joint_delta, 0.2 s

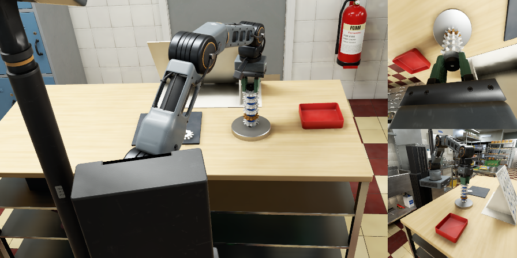R joints 38 41 69 0 70 -14, 504 -342 1018, 0 0 -100, 40 91 0, 28. Torso joints 509. Base. Camera -736 -67 1747, 82 -5 -57, -11 -99 -8

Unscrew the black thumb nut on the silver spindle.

R498502497495504203491 B500500500
